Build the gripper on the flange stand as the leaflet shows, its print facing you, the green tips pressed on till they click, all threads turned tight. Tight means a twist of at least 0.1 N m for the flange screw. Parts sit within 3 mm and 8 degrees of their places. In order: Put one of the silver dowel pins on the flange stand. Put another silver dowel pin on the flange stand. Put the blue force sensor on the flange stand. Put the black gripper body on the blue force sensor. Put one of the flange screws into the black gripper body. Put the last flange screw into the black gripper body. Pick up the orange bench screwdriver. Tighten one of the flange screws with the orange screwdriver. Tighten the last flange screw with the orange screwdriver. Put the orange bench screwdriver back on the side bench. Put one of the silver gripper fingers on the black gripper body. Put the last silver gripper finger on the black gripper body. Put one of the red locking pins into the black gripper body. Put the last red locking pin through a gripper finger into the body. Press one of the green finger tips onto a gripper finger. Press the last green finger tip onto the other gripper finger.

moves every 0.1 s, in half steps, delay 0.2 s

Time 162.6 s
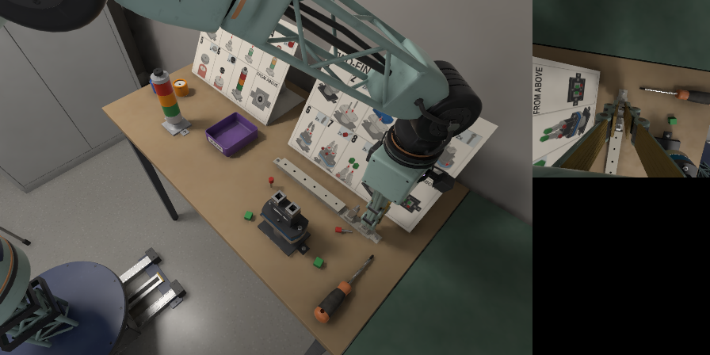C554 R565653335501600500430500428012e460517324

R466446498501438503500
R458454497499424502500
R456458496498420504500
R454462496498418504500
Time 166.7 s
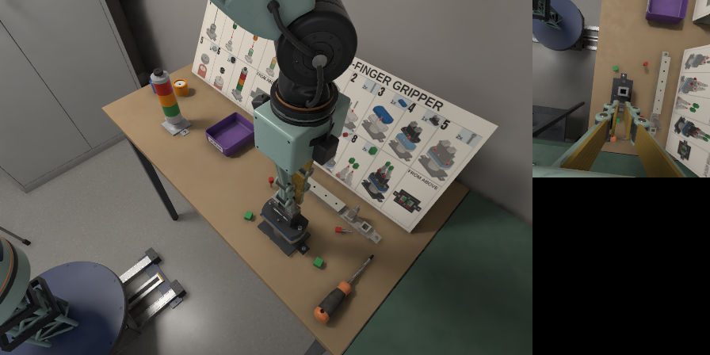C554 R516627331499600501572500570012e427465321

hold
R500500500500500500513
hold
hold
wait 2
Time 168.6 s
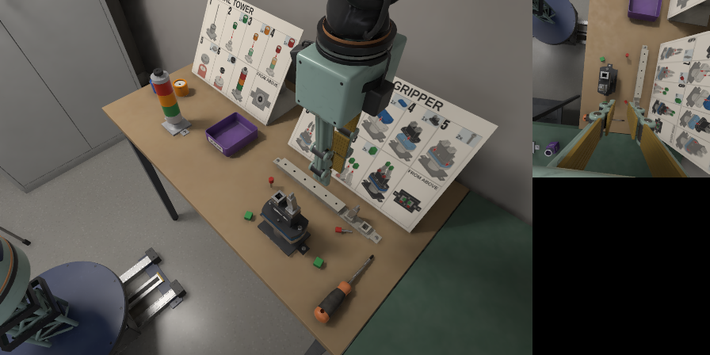C554 R533608336504600501571496570030e427465323

R574620521500500500500
R566634519499500502500
R552634516
R537622509501500498500
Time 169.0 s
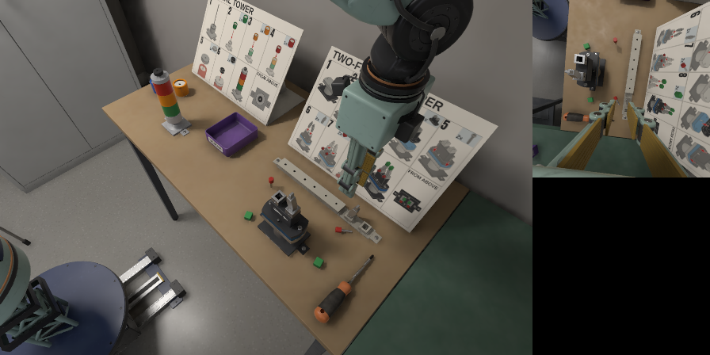C554 R550628341500600500571500570030e444487326

R521598507
R512570503
R504548502
R500528500
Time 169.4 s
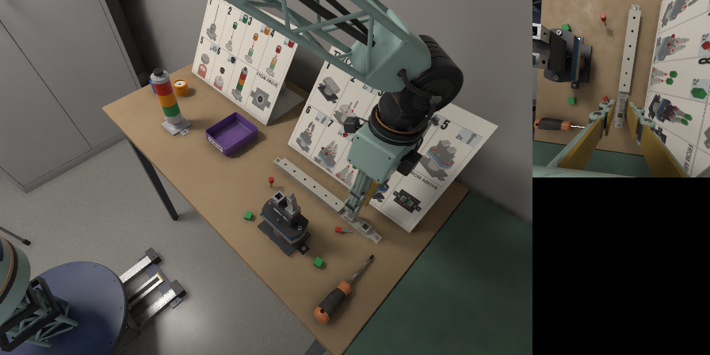C554 R557649343498600500571501570030e455508329

R500518500499500497470
hold
hold
hold
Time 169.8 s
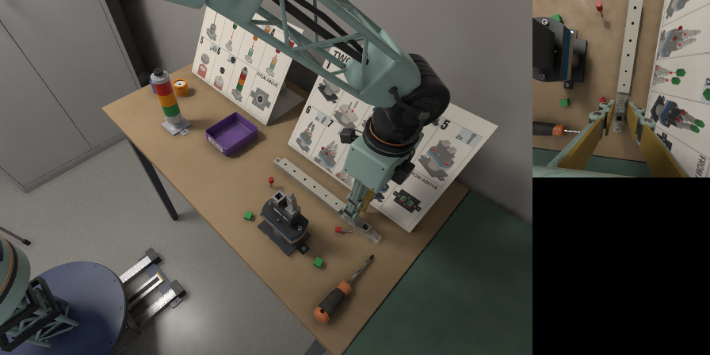C554 R557656343500600500571500570030e457512329

hold
hold
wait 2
R500488500
R497468501
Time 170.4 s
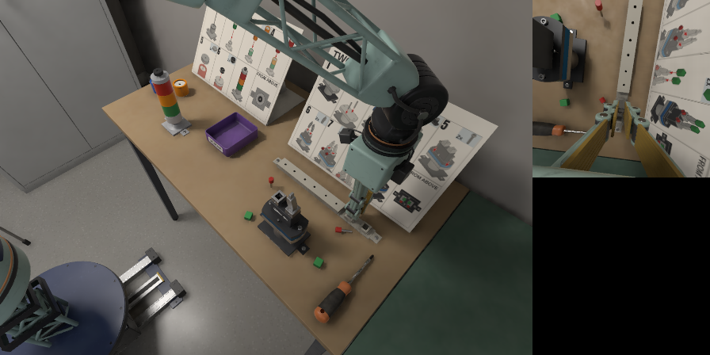C554 R557656343500600500571500570012e457511329

R486432498
R471404496501500498500
R453386493
R436384492501500498500
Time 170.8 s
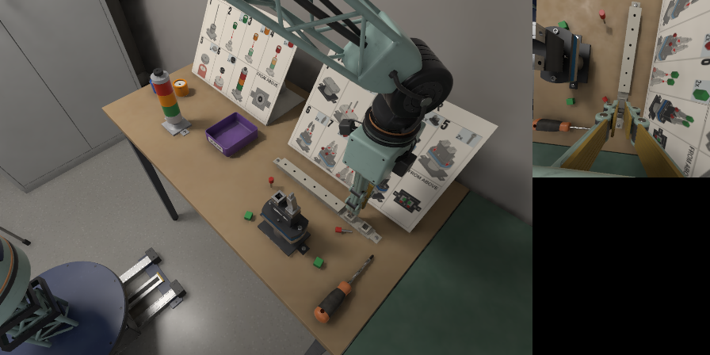C554 R556650343501600500571500570012e454506329

R423392491
R411400490499500502500
R403418487
R399442487
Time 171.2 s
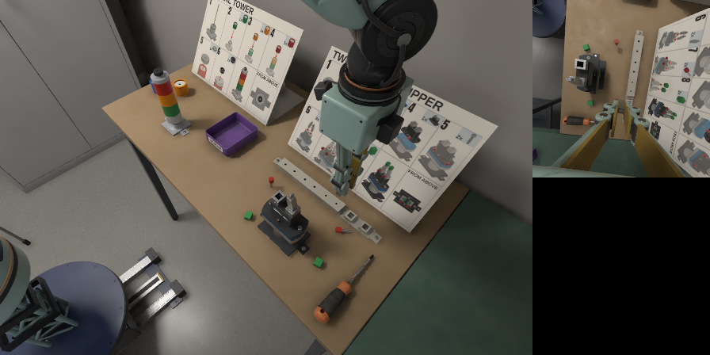C554 R542624341506600501571495570012e440481327

R399470487
R405500488499500508500
R420520489498500510500
R442532493498500510500
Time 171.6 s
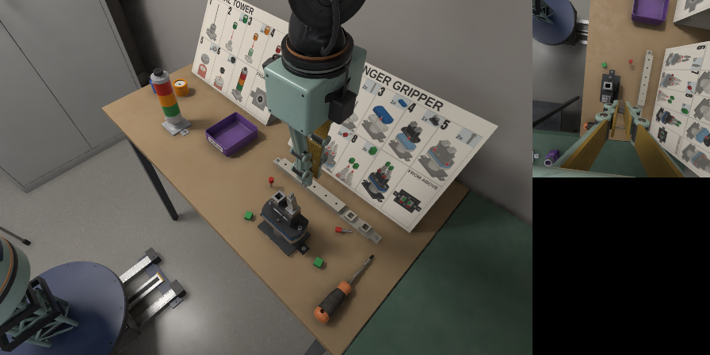C554 R524614339506600501571495570012e423462325

R467532497
R486522498499500506500
R496512498
R500504500
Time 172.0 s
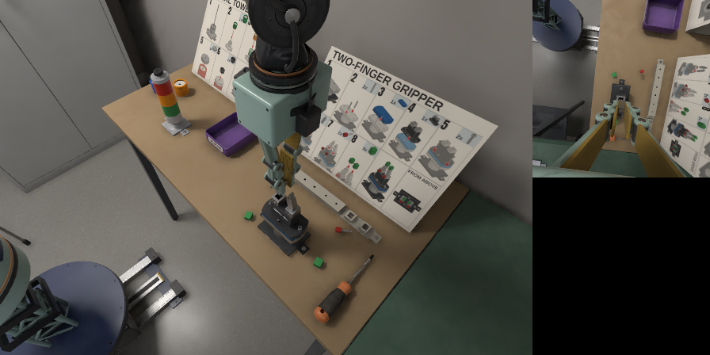C554 R511620337502600500571499570012e420458324

hold
hold
hold
R500502500
R500506500
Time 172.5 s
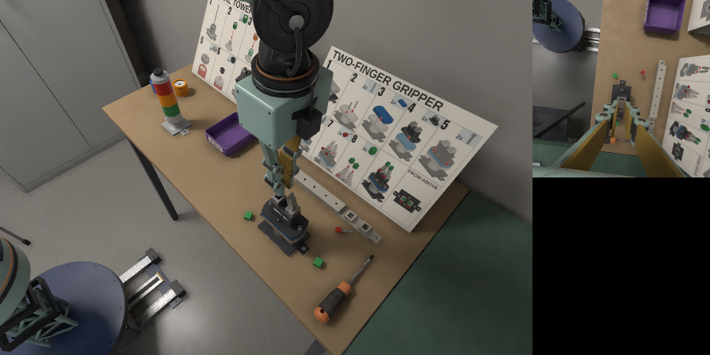C554 R511621337501600500572500570012e421459324

R500510500
R500512500
R500512500
R500512500
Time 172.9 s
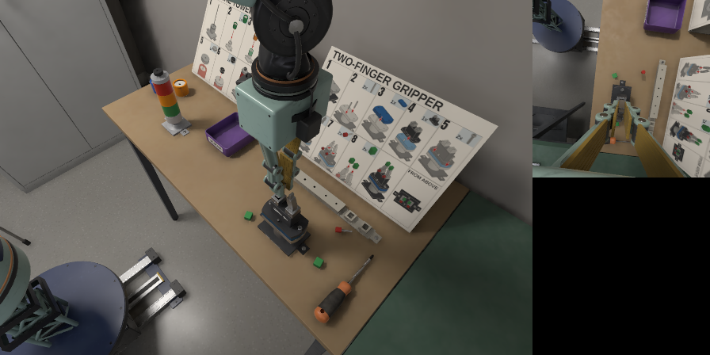C554 R511622337501600500571500570012e422460325

R500510500
R500510500
R500510500
R500512500
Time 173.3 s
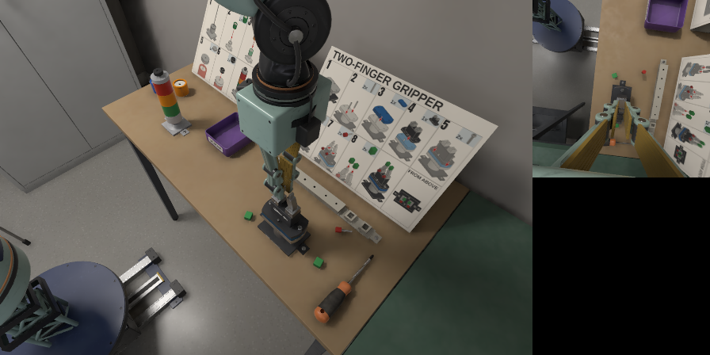C554 R511624337501600500571500570012e423461325

R500510500
hold
hold
R500502500502500501513
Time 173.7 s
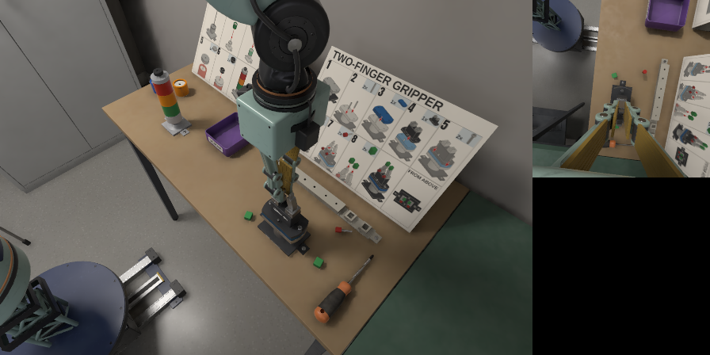C554 R511626337501600500571500570012e424462325

hold
R500502500500500500500
hold
R500496500
R501484498
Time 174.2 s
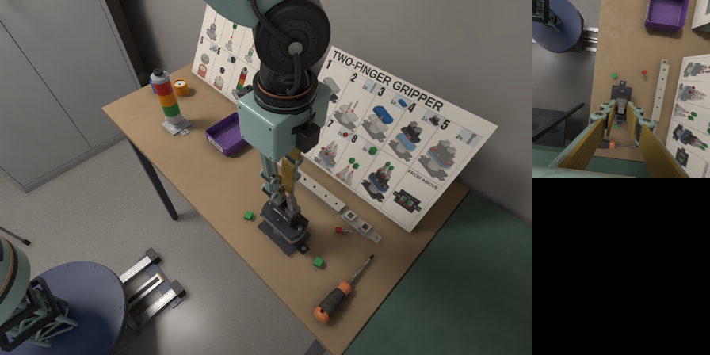C554 R511627337501600500571499570026e424462324

R502468501
R504446506500506500500
R508436517501516498506
R517448531501532498500
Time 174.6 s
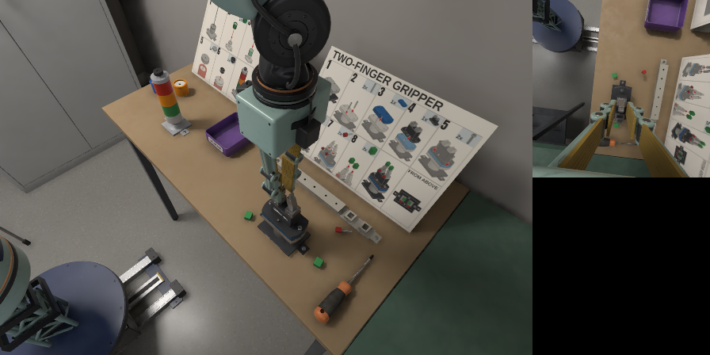C554 R511625337501600500571499570026e422461324

R529472543501550498500
R540500550503564499500
R542516549503572497500
R543524542503576497500
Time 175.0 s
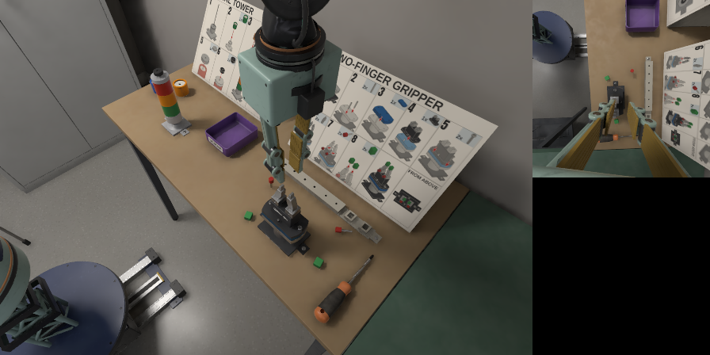C554 R514613343503600500585498553032e419458327

R542532533505580498500
R543536521505580498500
R541542511505582498500
R540548502505582498500
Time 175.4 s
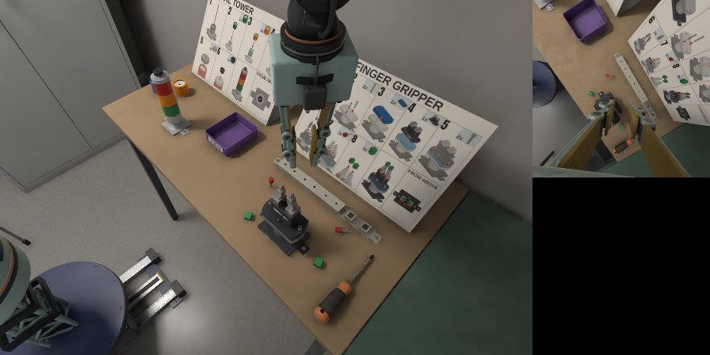C554 R523617351503600500600497501032e425465332

R538554492503584499500
R538562482503584499500
R538566473503586499500
R539572460503588499500
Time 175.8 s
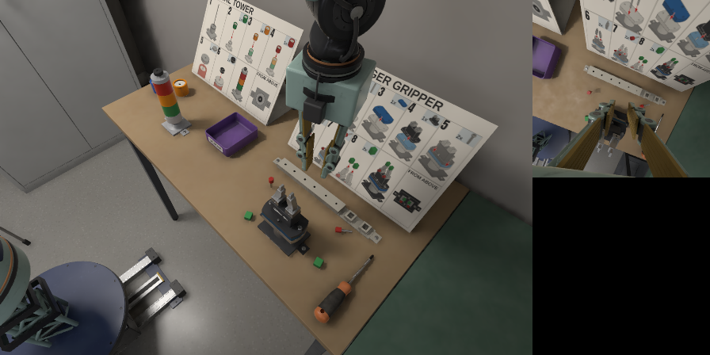C554 R530625353503600501587498451032e434475333

R537576450502588501500
R534580447502582501500
R531578444502576501500
R522566455500558500500
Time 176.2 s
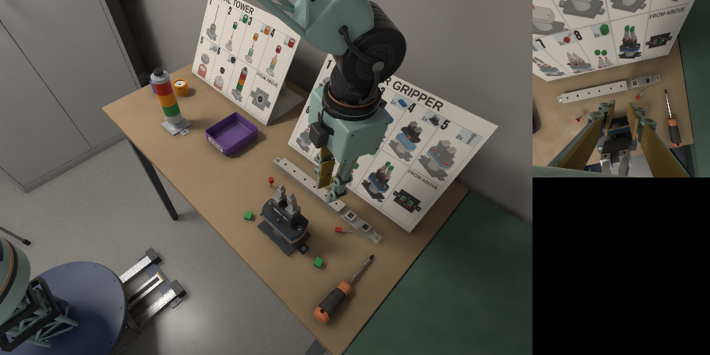C554 R539641345501600500534500406032e444488330

R514552467498538499500
R507532483499518497500
R503516493
R498506499
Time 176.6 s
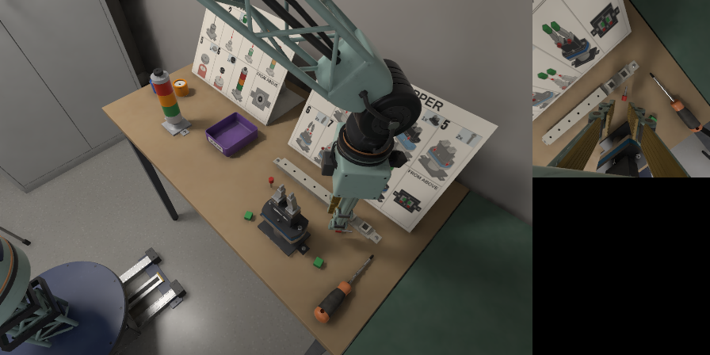C554 R544655336499600500491500400032e451499325

hold
hold
hold
R502506501
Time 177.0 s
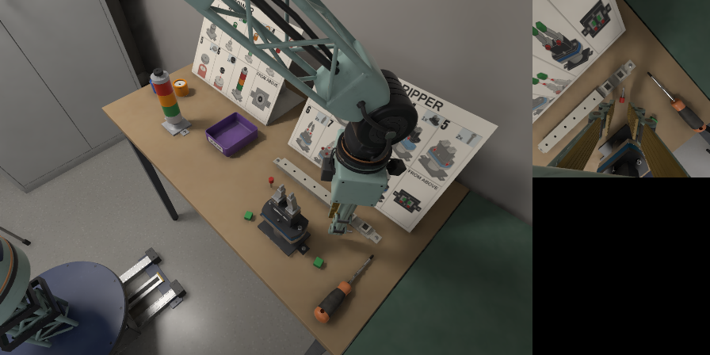C554 R544657335500600500488500401032e452500324

R502514501
R500528500
R500534500
R500530500
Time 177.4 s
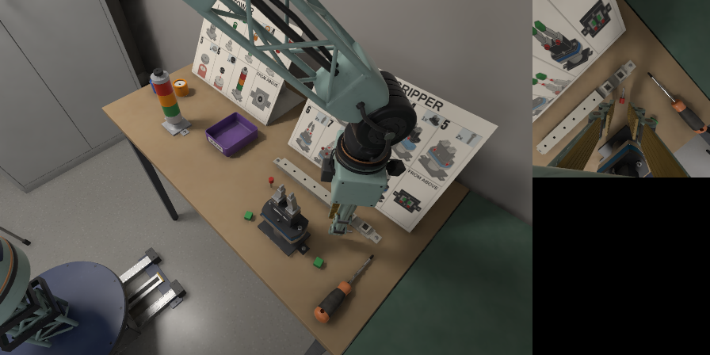C554 R545658335500600500489500401032e452501324

R503518499
R500508500
R500504500
hold
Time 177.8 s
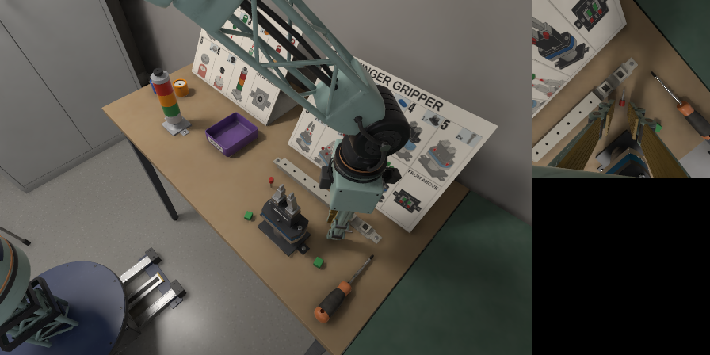C554 R545664335500600500489500401031e454505325

R500500500498500499468
hold
R500500500500500500500
hold
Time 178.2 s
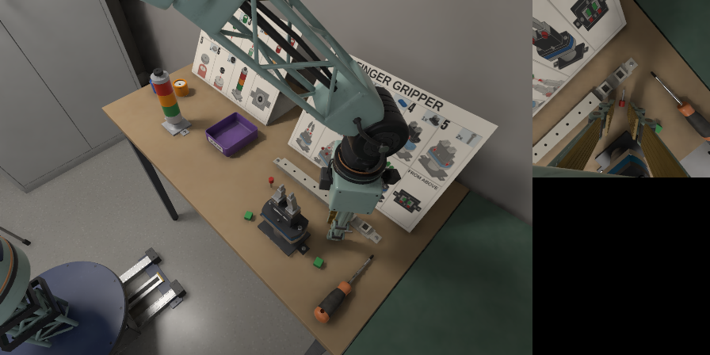C554 R545665335500600500489500401032e454505325

hold
hold
hold
hold
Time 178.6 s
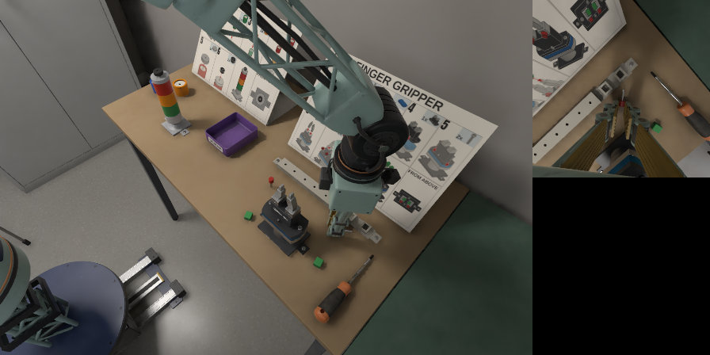C554 R545665335500600500489500401013e454505325

R500494500
R499484497
R495464487500498500500
R488446471501494498500
R474426443501488498500
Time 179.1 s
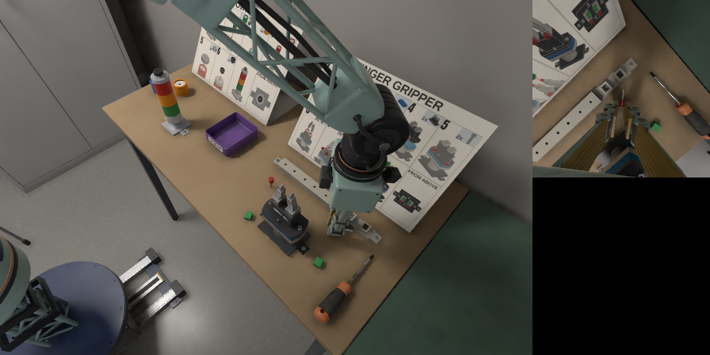C554 R545663335500600500489500401012e454504325

R459416417501482498500
R446412407501476498500
R437416414498472499500
R429428432496466500500
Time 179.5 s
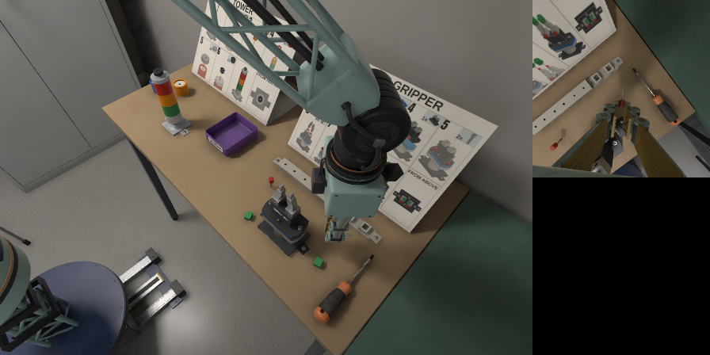C554 R539647322504600501499501400012e446490318

R425440451495464502500
R421456477497460503500
R420470498496458505500
R414486524495454507500
